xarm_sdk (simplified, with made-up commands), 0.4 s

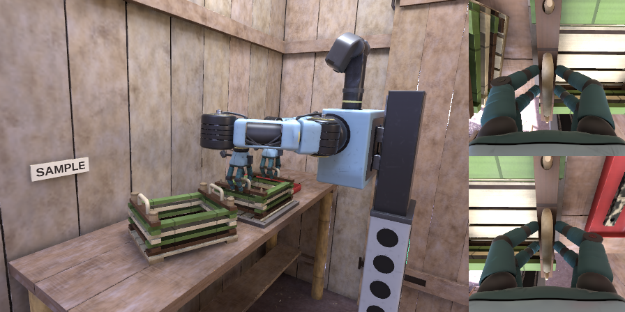R 390 -116 119, 0 0 -100, 1 -100 0, 20, tips 19 -18 130, 19 18 131, -19 18 131, -19 -18 130. L 392 125 120, 0 0 -100, -1 -100 0, 20, tips 19 19 130, 19 -17 130, -19 -17 131, -19 19 130. Base. Camera -173 1026 437, 54 -82 -19, -83 -56 4
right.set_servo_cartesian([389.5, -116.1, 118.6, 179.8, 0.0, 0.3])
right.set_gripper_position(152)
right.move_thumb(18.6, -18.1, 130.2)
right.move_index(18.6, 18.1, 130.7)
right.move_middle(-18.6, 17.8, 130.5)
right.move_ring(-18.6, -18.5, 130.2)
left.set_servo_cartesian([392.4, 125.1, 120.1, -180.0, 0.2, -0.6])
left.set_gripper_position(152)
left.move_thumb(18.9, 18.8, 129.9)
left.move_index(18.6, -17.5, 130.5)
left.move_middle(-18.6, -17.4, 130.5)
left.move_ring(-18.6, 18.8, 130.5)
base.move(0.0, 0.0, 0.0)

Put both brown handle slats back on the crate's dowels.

right.set_servo_cartesian([389.7, -116.6, 118.1, 179.9, 0.0, 0.3])
right.set_gripper_position(169)
right.move_thumb(18.6, -20.3, 130.3)
right.move_index(18.6, 20.3, 130.8)
right.move_middle(-18.6, 20.0, 130.6)
right.move_ring(-18.6, -20.6, 130.3)
left.set_servo_cartesian([392.0, 125.4, 119.6, -180.0, 0.2, -0.6])
left.set_gripper_position(172)
left.move_thumb(18.9, 20.9, 129.9)
left.move_index(18.6, -19.6, 130.5)
left.move_middle(-18.6, -19.6, 130.6)
left.move_ring(-18.6, 20.9, 130.5)
